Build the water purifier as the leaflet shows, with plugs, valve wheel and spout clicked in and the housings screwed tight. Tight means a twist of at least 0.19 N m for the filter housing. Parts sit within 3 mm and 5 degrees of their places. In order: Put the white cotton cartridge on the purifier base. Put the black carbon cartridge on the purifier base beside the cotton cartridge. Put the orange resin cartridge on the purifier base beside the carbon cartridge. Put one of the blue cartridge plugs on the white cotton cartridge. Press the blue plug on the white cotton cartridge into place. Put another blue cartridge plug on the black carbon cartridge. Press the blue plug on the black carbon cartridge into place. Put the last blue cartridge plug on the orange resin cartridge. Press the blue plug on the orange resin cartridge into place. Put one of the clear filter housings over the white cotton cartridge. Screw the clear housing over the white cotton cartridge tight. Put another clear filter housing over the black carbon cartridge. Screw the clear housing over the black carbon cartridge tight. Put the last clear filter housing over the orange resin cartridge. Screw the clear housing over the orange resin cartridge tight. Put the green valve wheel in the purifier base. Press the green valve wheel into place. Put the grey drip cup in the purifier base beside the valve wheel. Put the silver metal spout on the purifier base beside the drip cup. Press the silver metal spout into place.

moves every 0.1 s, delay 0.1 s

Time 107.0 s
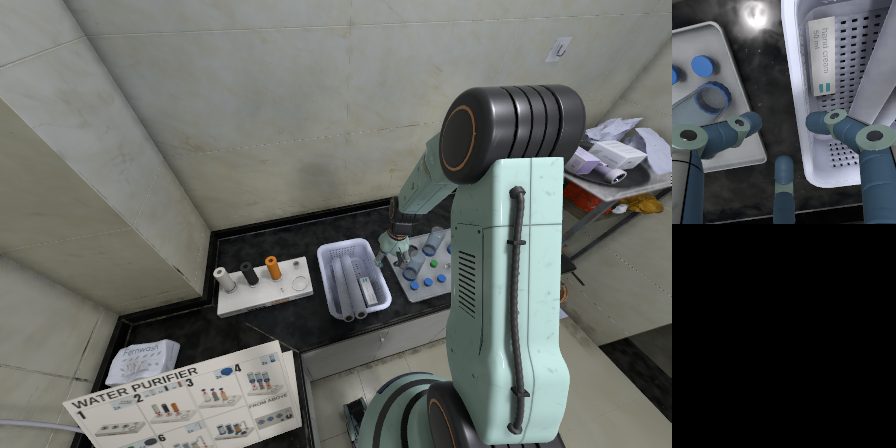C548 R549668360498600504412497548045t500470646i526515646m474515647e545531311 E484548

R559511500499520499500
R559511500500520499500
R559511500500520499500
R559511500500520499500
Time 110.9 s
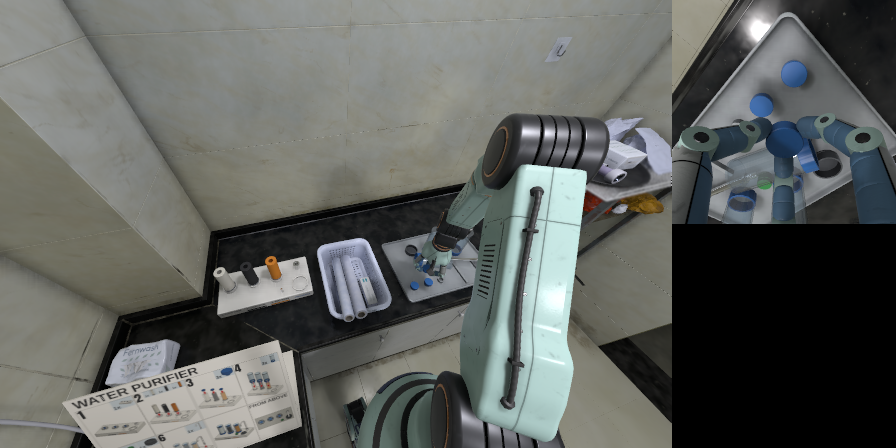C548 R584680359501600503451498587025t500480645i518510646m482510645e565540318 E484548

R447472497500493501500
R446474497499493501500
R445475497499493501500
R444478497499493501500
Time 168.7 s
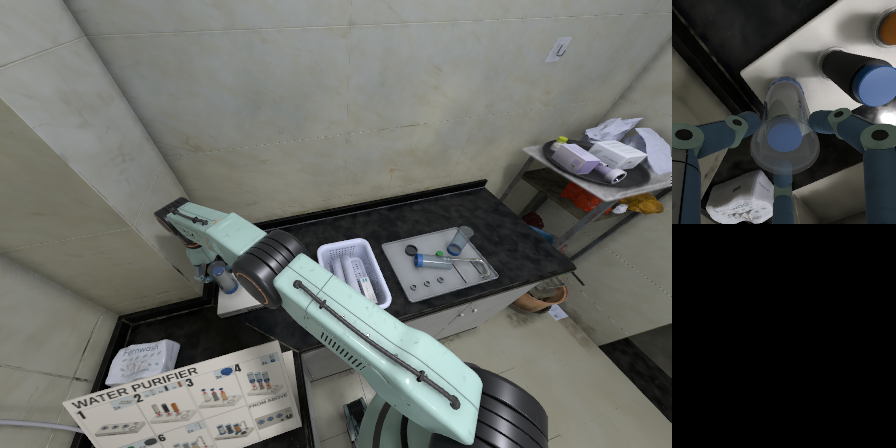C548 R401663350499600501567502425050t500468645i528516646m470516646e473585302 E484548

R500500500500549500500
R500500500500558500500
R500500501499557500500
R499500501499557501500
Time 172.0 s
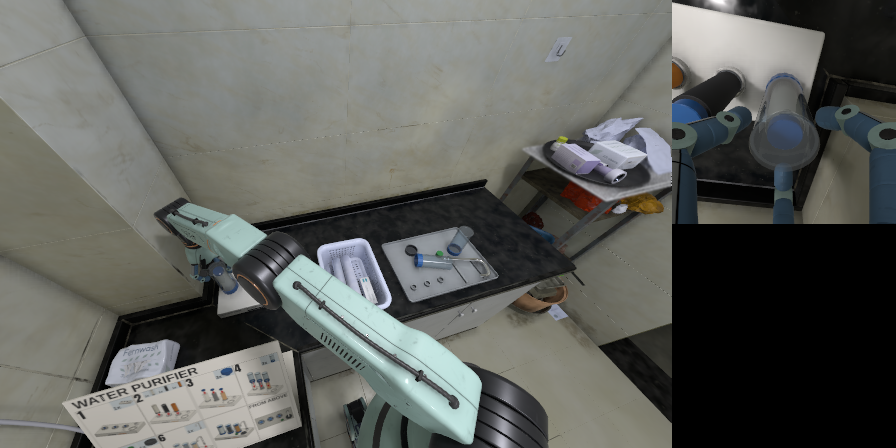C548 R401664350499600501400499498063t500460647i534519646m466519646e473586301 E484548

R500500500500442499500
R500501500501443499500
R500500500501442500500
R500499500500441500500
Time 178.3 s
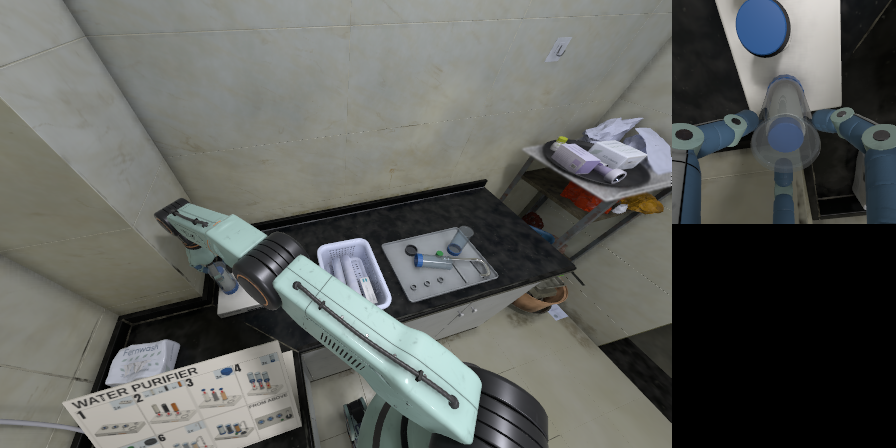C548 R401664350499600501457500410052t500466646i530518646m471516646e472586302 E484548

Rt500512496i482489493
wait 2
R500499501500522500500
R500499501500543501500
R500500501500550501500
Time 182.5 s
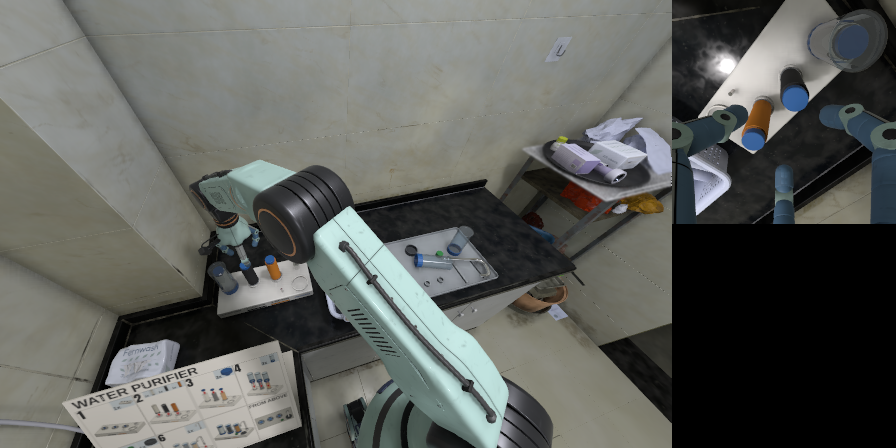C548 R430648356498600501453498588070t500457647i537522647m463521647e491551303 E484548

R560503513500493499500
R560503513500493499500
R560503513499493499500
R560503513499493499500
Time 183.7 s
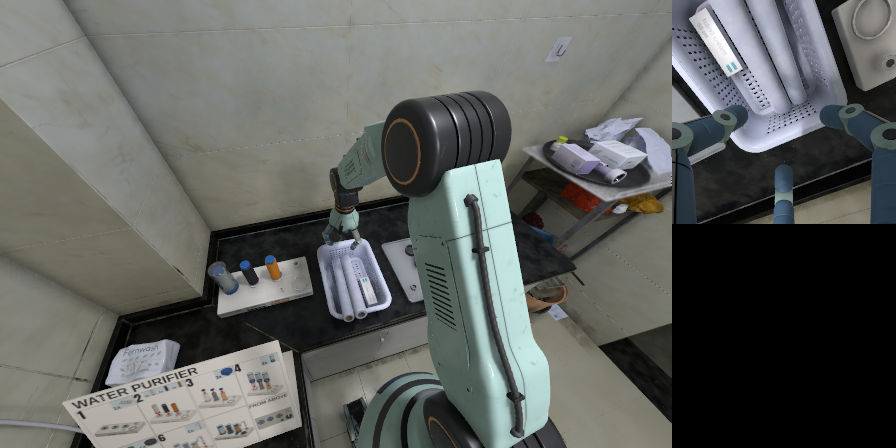C548 R510652372499600500427499568070t500457647i537522647m463521647e530533310 E484548

R560503513500493499500
R560503513500493499500
R560504513500493499500
R561503513500493499500
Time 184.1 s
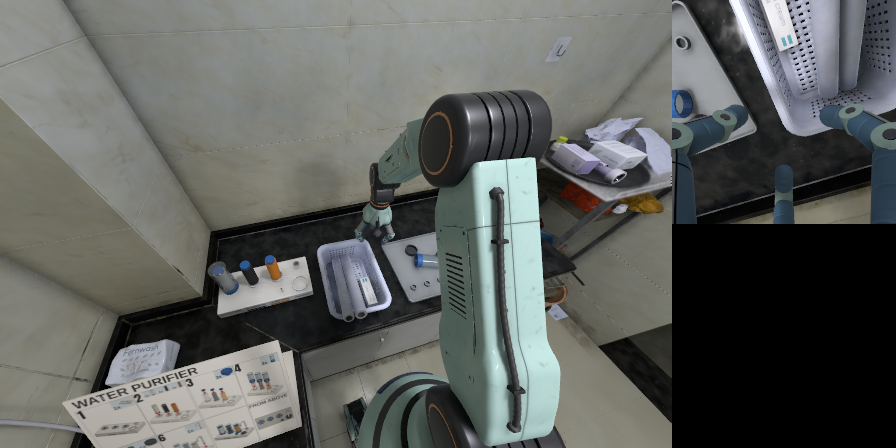C548 R536654378499600500420499560070t500457647i537522647m463521647e541533313 E484548

R559503512501493499500
R560503513501493499500
R559503513500493499500
R560503513500493499500
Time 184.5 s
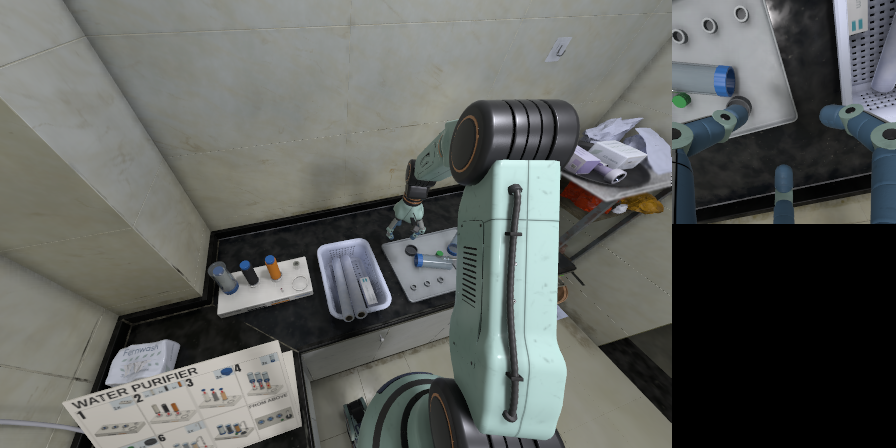C548 R559655382499600501415499552070t500457647i537522647m463521647e554537317 E484548

R559503513500494500500
R560503513500493500500
R560504513500493499500
R560503513501493499500
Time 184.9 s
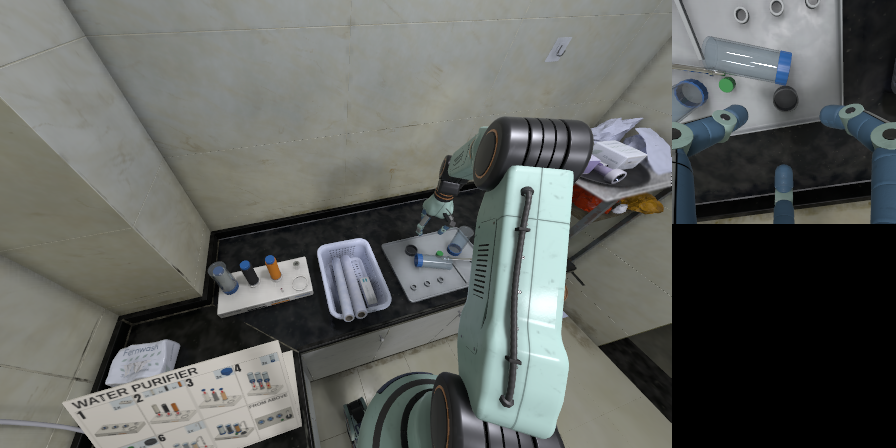C548 R589656389499600500409499541070t500457647i537522647m463521647e567544321 E484548

R560503513501493499500
R559504513500493499500
R557506512500494499500
R551508511501494499500
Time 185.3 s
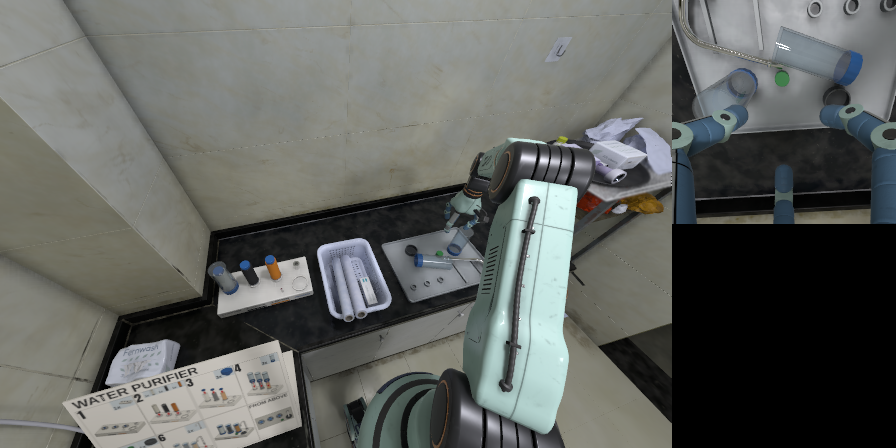C548 R612657393499600500406499533070t500457647i537522647m463521647e581557325 E484548

R533512507501496499500
R517515504
R506510502
hold
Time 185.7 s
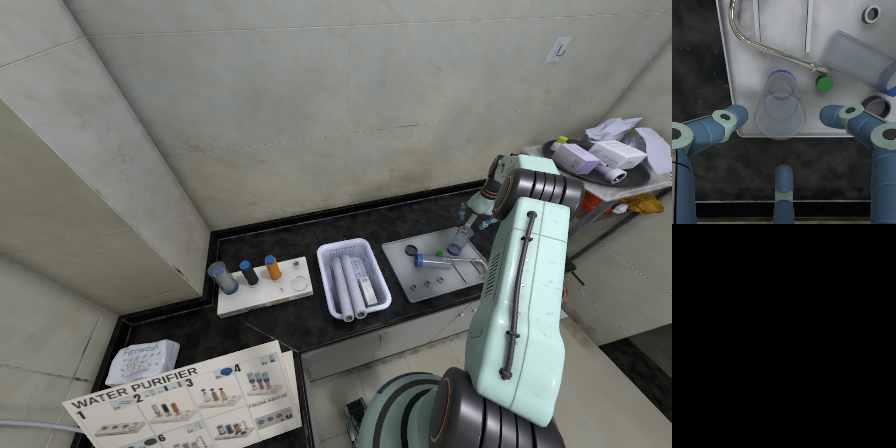C548 R631663397500600500403500526070t500457647i537522647m463521647e590570327 E484548

R500500500
hold
R500501500
R500507500
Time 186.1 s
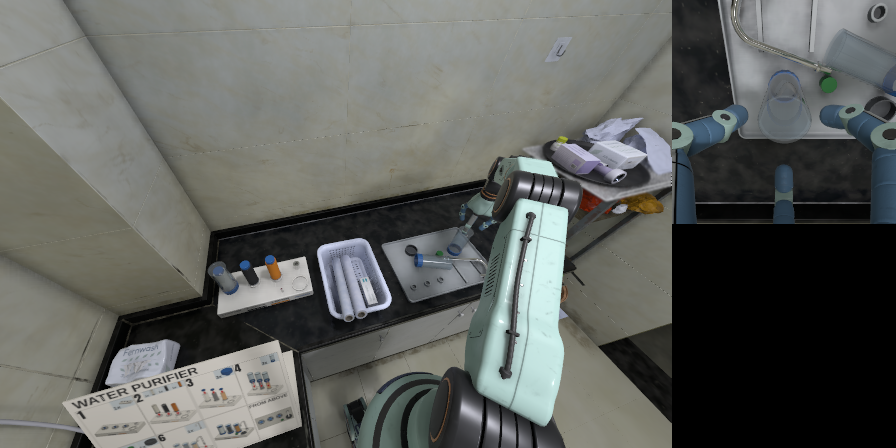C548 R632664397500600500403500526070t500457647i537522647m463521647e590571327 E484548

R500513500
R500517500
R500518500
R500516500
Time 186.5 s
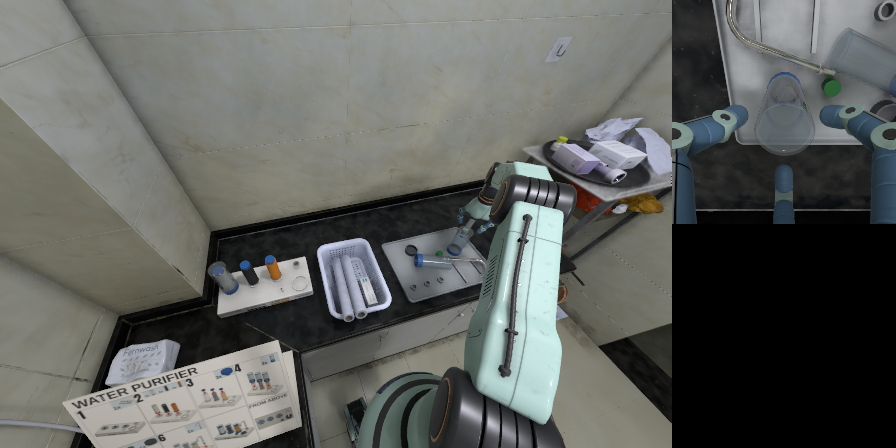C548 R632669397500600500403500526070t500457647i537522647m463521647e590573328 E484548

R500513500
R500508500
hold
hold
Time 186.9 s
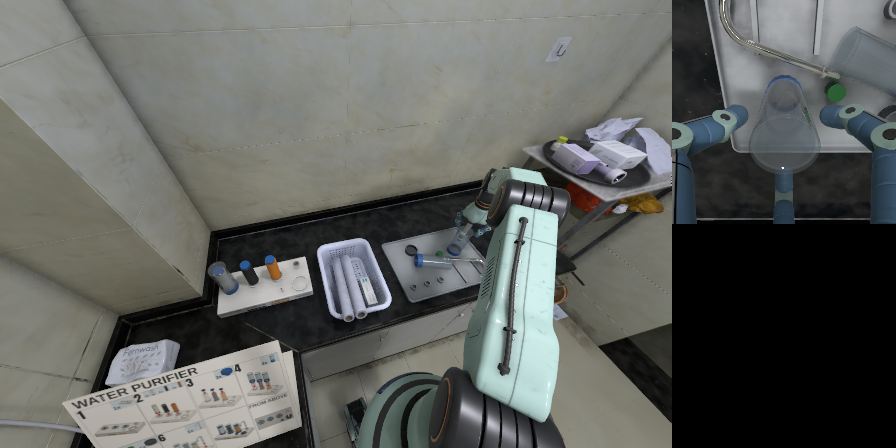C548 R632674397500600500403500526070t500457647i537522647m463521647e591576329 E484548

Rt500506500i495497500m505497500
R500500500t500512500i490494500m510494500
Rt500512500i490494500m511494500
Rt500505500i496498500m504498500
Rt500504498i495496498m505497498
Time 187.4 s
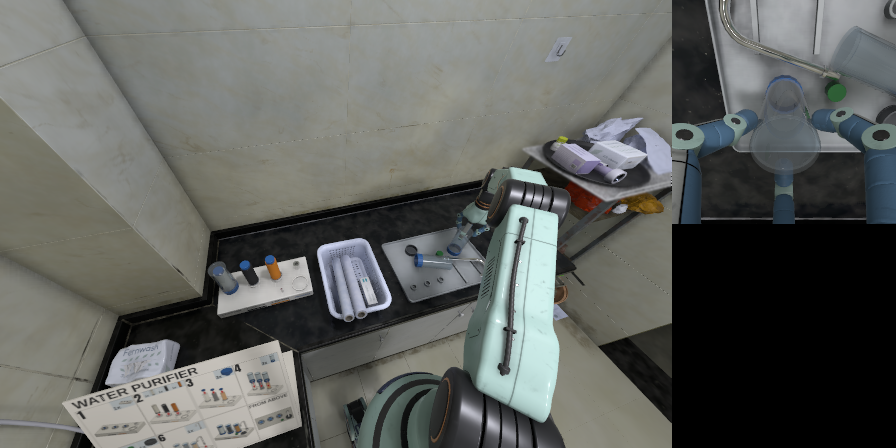C548 R632674397500600500403500526052t500466647i530518647m471517647e591576329 E484548

Rt500510496i487492495m512493495
Rt500515494i481488492m518489492
Rm517490493
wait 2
R500489500
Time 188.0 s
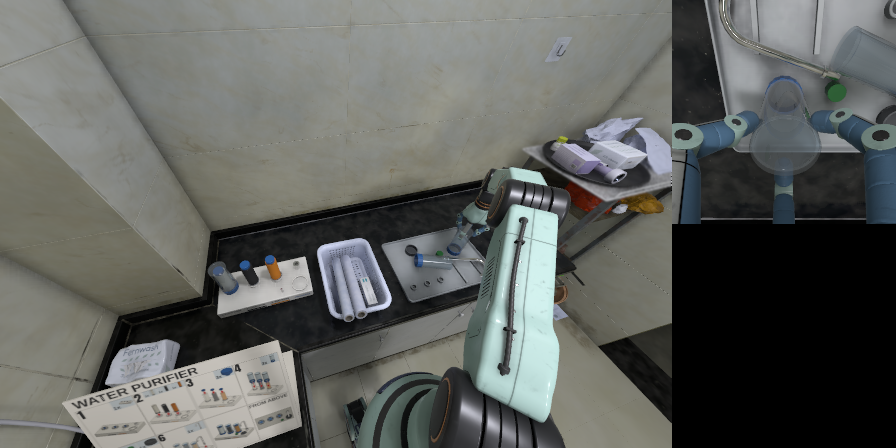C548 R632674397500600500403500526050t500467646i529518646m472516646e591576329 E484548

R497478500
R485472499
R469469498
R455472497
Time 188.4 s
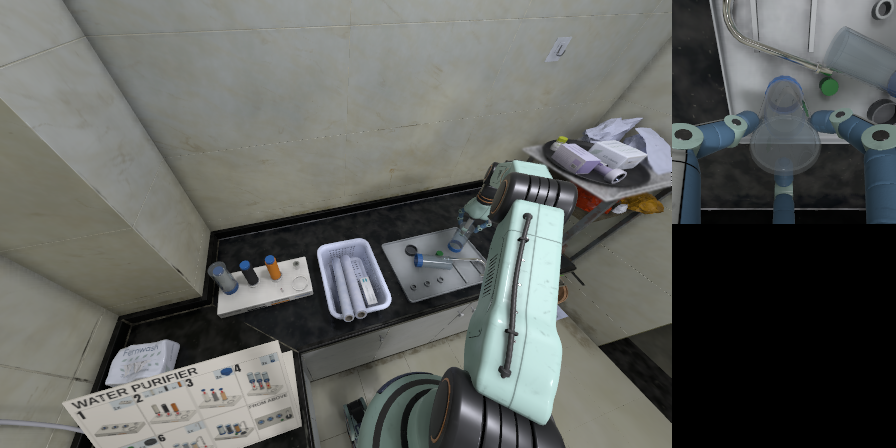C548 R631668397501600500403500526050t500467646i529518646m472516646e588570328 E484548

R446478496
R443481496
R443481496
R443481496i483487493m517491494
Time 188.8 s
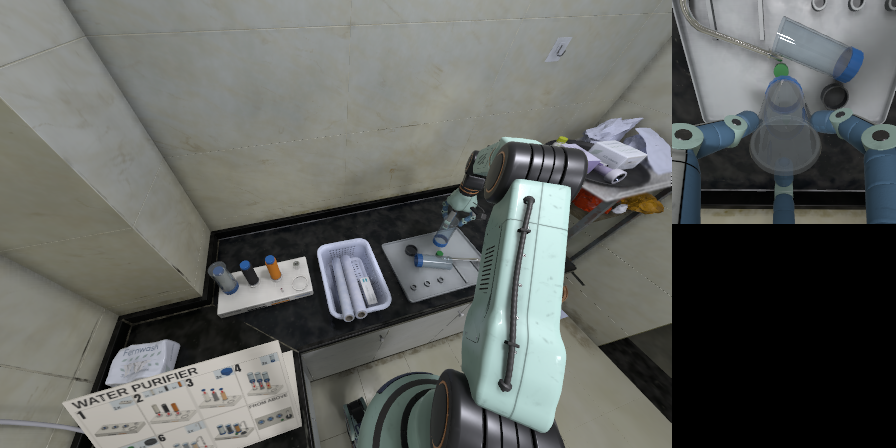C548 R607656396501600501403501526050t500467646i529518646m472516646e576553325 E484548

R443481496
R443481497
R443481497
R443482496
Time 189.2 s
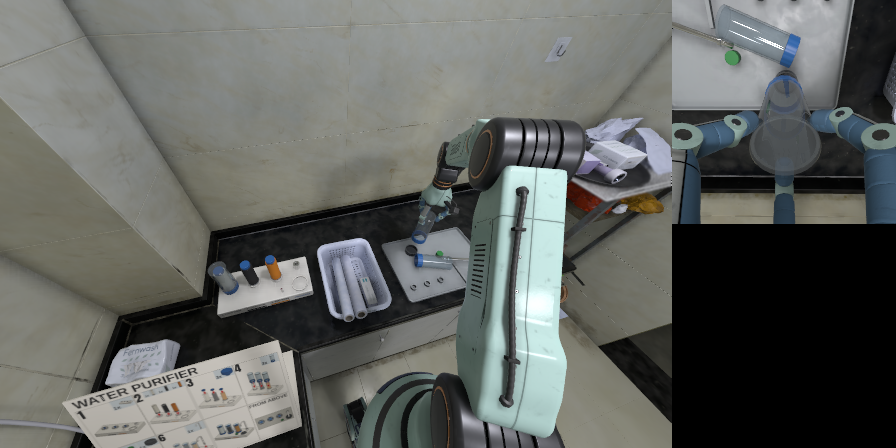C548 R582648394501600501403501526050t500467646i530517646m473516646e562543321 E484548

R443482496
R442481496
R442481496
R443481496
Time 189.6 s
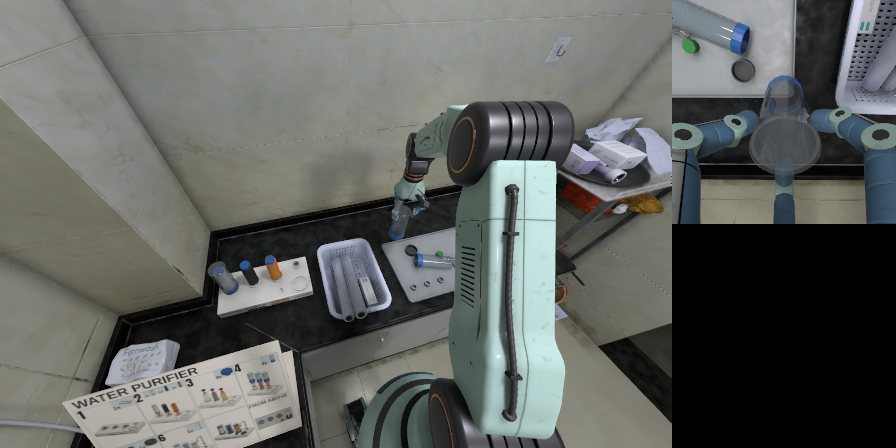C548 R560641393501600500403501526050t500467646i530517646m473516646e550536316 E484548

R443481496
R442481496
R443482497t500514496m515490494
R443483496
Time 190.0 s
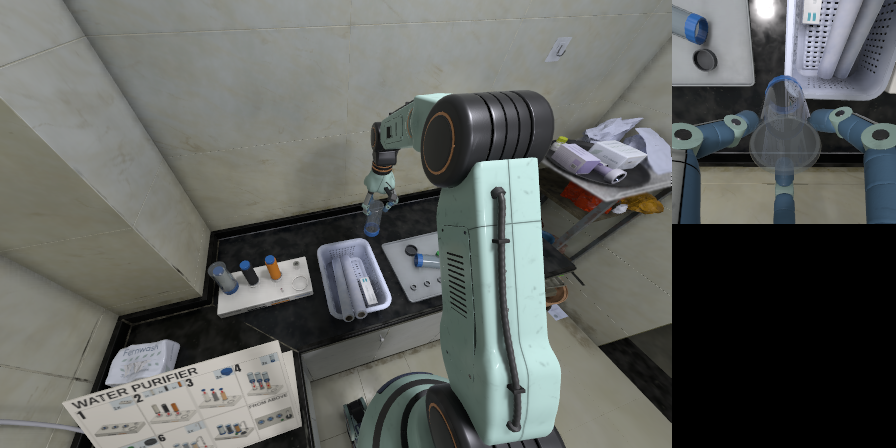C548 R534633391501600500403501526050t500467646i530517646m473516646e540533312 E484548

R442484494
R442486491
R442488489
R442491487
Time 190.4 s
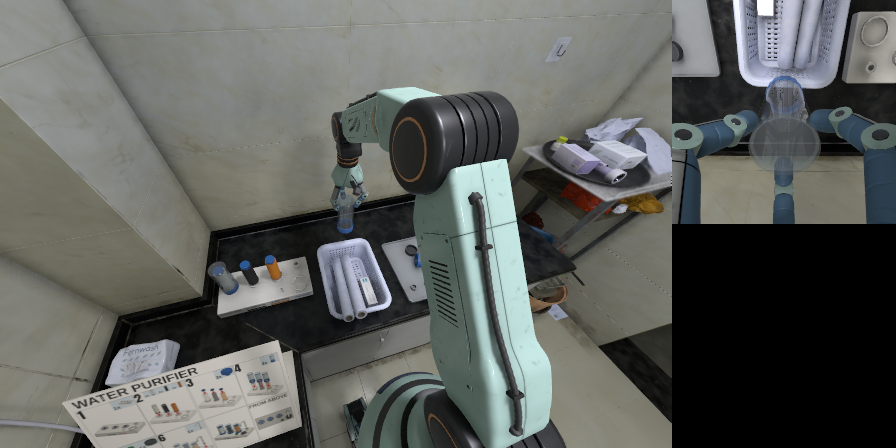C548 R506625389501600500403501526050t500467646i530517646m473516646e530533310 E484548

R442494485
R443497482
R444499480
R445502477
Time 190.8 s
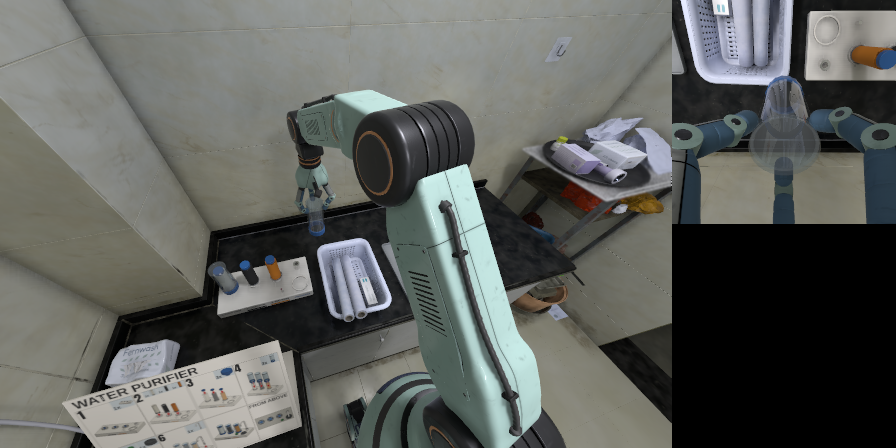C548 R483622383501600500403500526050t500467646i529517646m472516646e519535308 E484548

R445504475
R446506474
R447507474
R447508474
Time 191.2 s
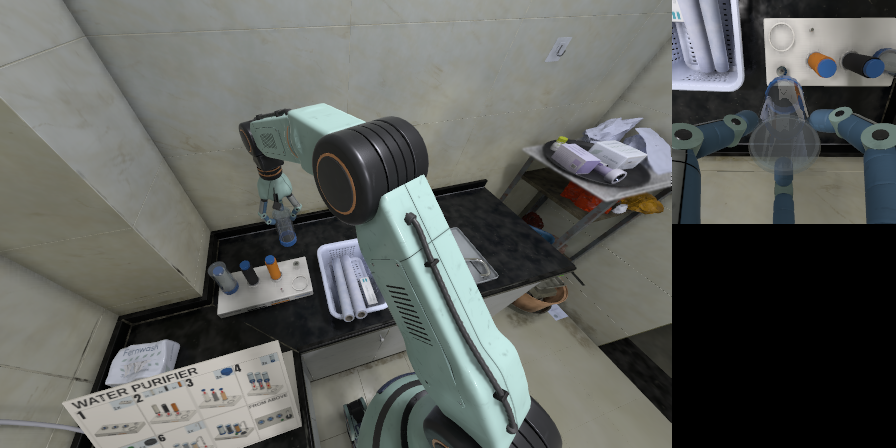C548 R458623373501600500403500526050t500467646i529517646m472516646e507539305 E484548

R448508474500499500500
R450507474
R454506476
R465505482
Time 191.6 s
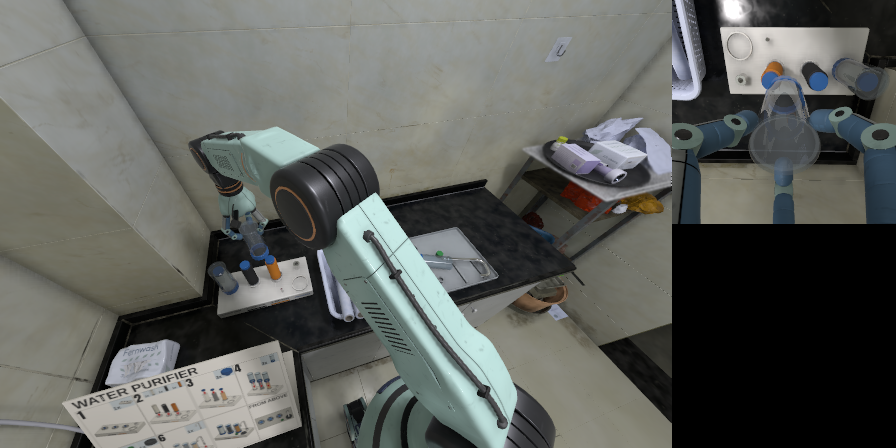C548 R433627360501600500403501525050t500467646i529517646m472516646e495547303 E484548

R478504488
R490501495
R497500499
hold
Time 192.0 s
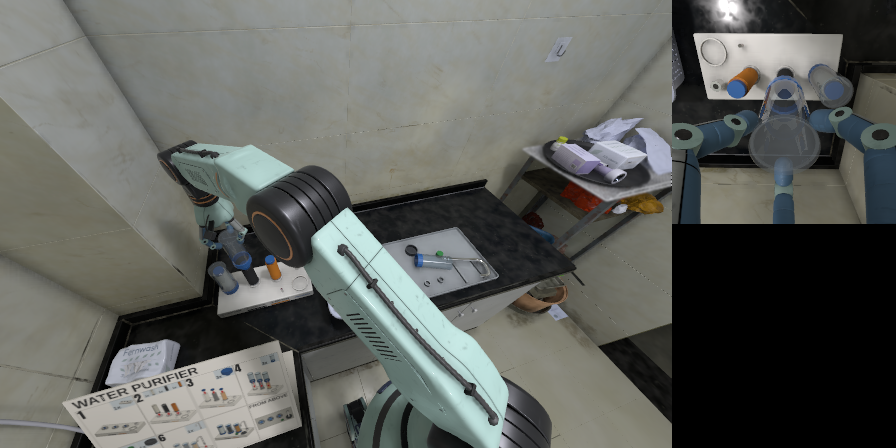C548 R422629355501600500403501525050t500467646i529517646m472516646e488552301 E484548

hold
R500508500
R500518501
R500529501
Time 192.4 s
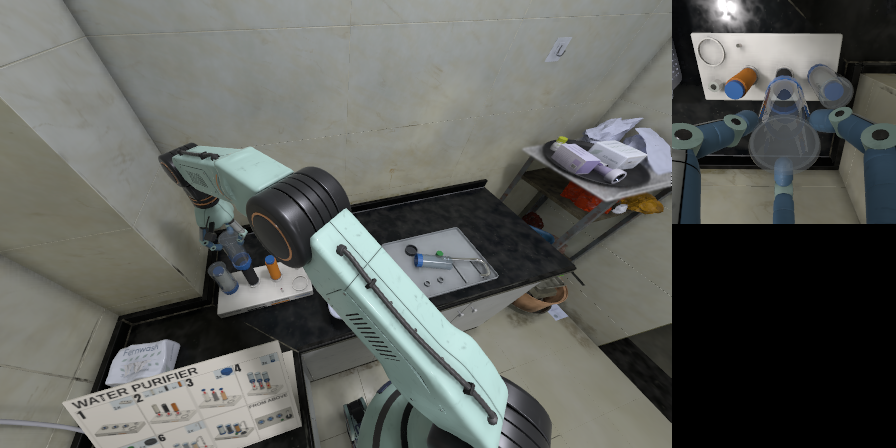C548 R421631355500600500403500525050t500467646i529517646m472516646e488552301 E484548

R500537500
R501544500
R501545500
R500540500
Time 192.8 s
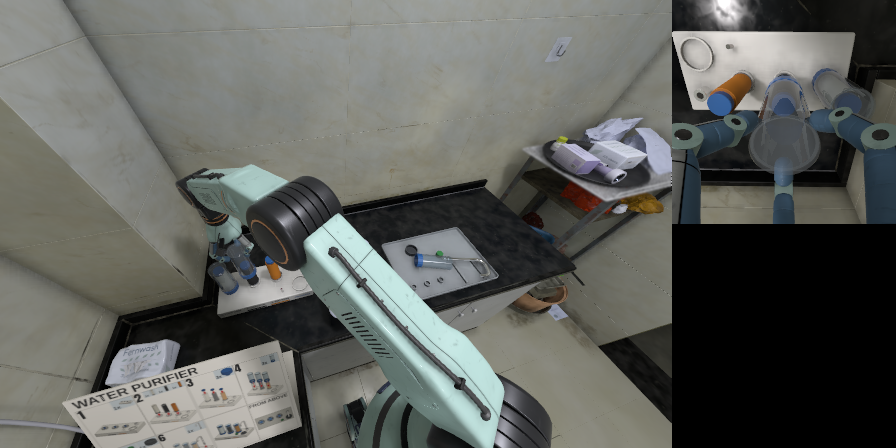C548 R422646355501600500403501525050t500467646i529517646m472516646e486557303 E484548

R500532500
R500521500
R500514500
R500510500
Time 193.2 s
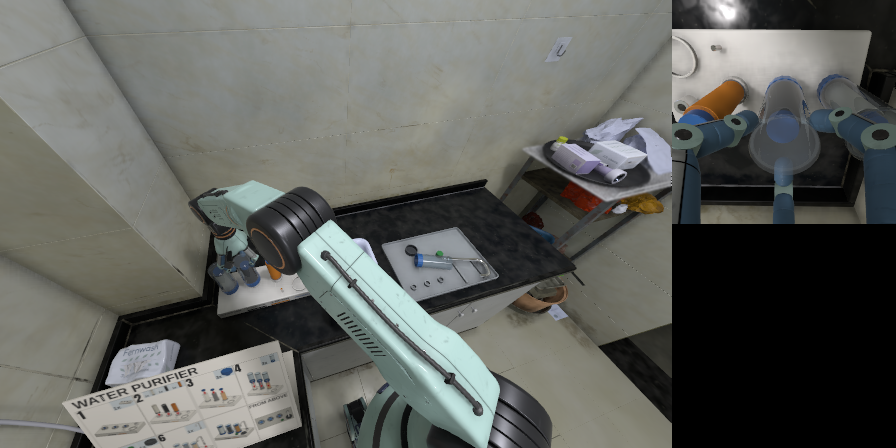C548 R421661355501600500403500525050t500467646i529517646m472516646e484564305 E484548

R500509500
R500506500
R500502499
hold
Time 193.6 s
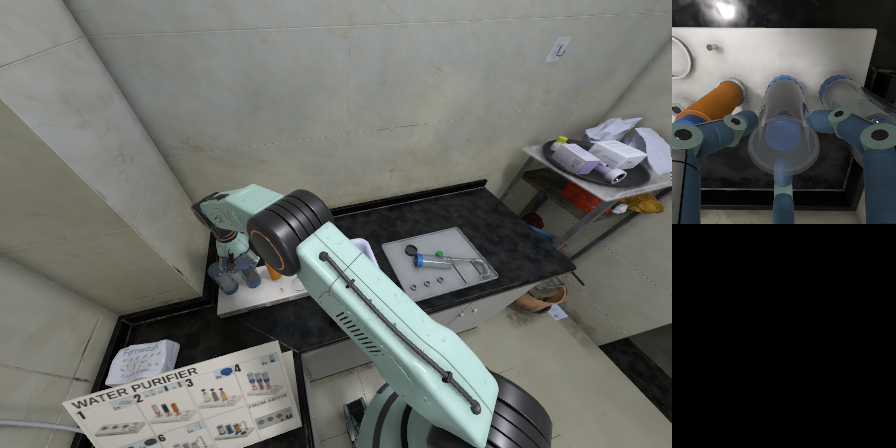C548 R421664355500600500403500525050t500467646i529516646m472515646e483565306 E484548

hold
R500502499500523500500
R500502499500546501500
R500502499500555501500
R500502499500556500500
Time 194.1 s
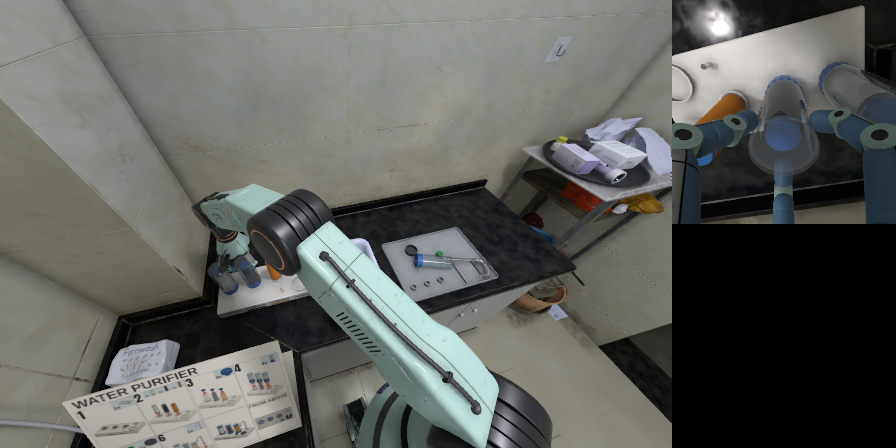C548 R421664355500600500417499556050t500466646i529516646m472516646e483565306 E484548

R499502499500556500500
R499502499500555500500
R499502499500556500500
R499502500500556500500
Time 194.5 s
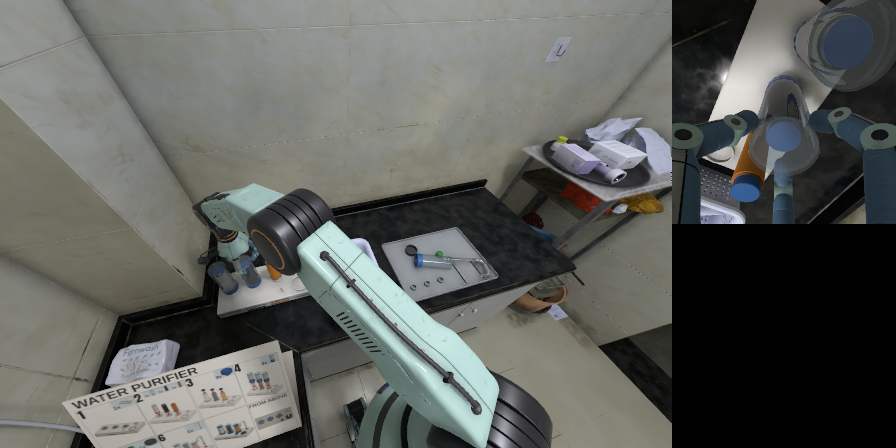C548 R422664355500600501475499597050t500467646i529516646m472516646e483565306 E484548

R499502500500556500500
R499502500500556500500
R499502500500556500500
R499502500500555500500
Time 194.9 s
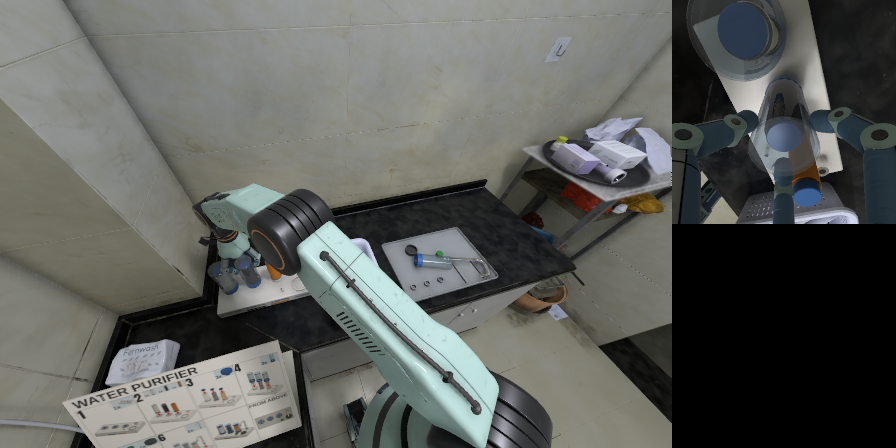C548 R422664355500600500563500578050t500467646i529516646m472516646e483565306 E484548

R499502500500555500500
R499502500500556500500m515490494
R499502500500556500500
R499502500500553499500
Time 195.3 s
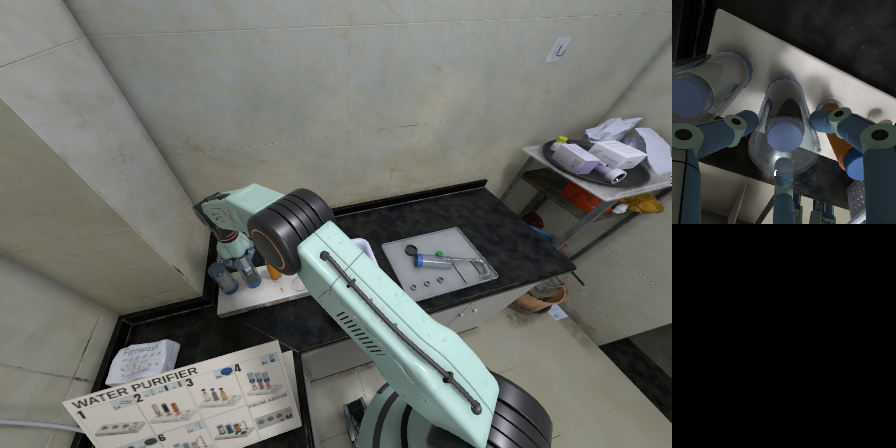C548 R421664355499600500600501507050t500467646i529516646m472516646e483565306 E484548

R499501501500533499500
Rt500511496i487491495m511492496
R500502500500502500500t500504499i496497499m504497499
Rt500499500i501500500m499500500
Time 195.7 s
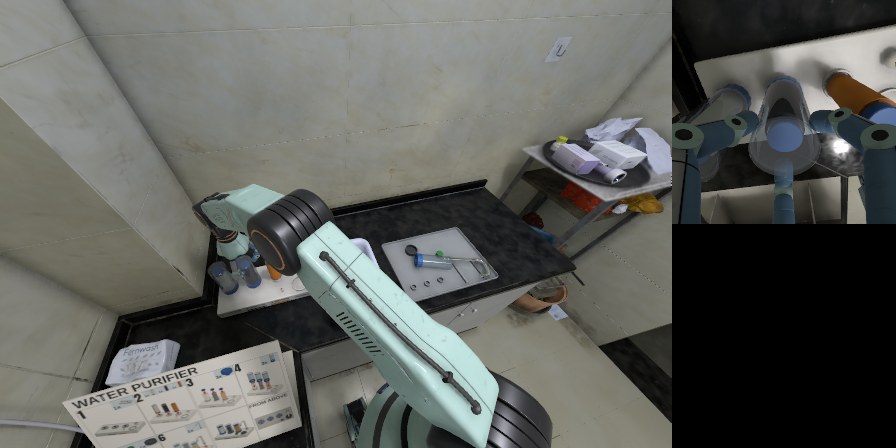C548 R421664355500600500591500458050t500467646i529517646m472516646e483565306 E484548

Rt500496500i503501500m498501500
Rt500495500i504502500m496502500
hold
Rm497502500
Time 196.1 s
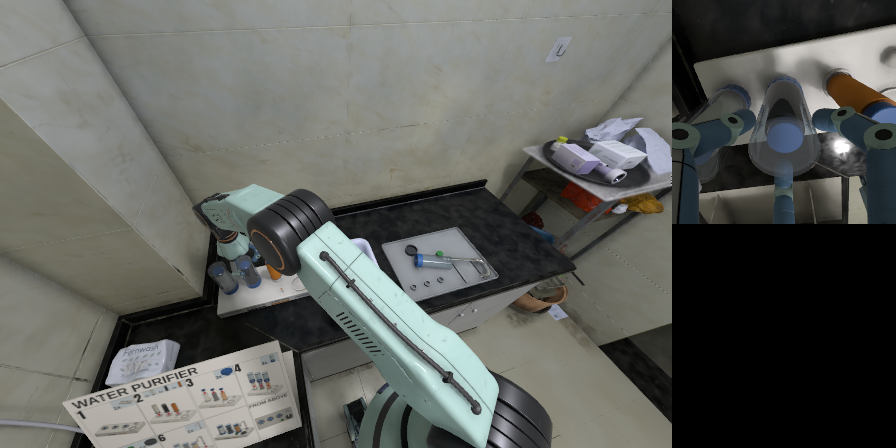C548 R421664355500600500591500458056t500463646i532518646m469517646e483565306 E484548

Rt500499500
R500499500500496500500i501501500m498501500
R500497500500477500500t500499500
R500496500500457500500
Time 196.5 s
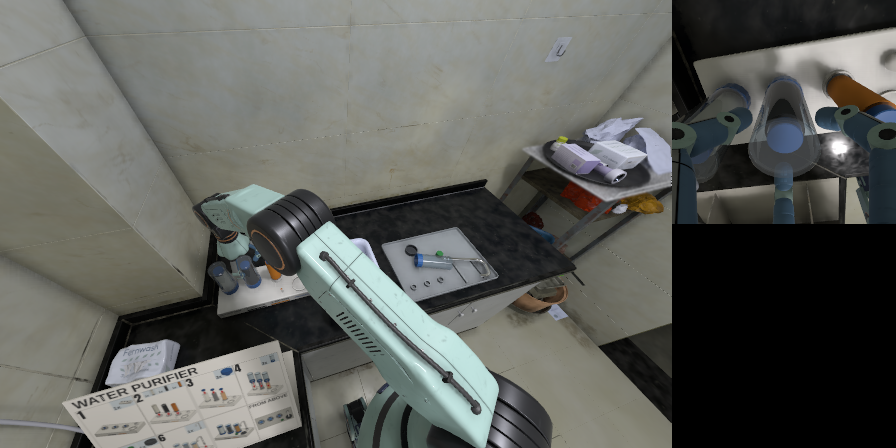C548 R422664355500600500593500464062t500461646i534519646m466519646e483565306 E484548

R500497500500447500500m499501501
R500499500500446500500
R500500500500446500500
R500500500500445500500
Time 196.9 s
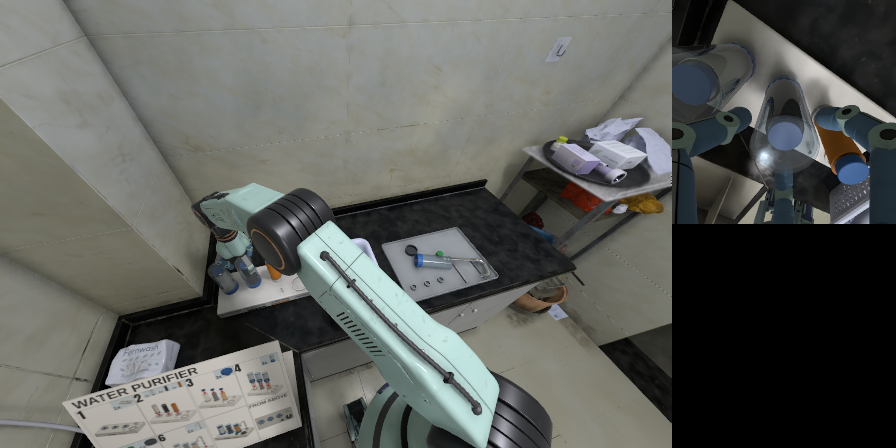C548 R421663355500600500591500541064t500460646i534520646m465520647e483565305 E484548

R500500500499446500500
R500500500499445500500
R500500500500445500500
R500500500500445500500
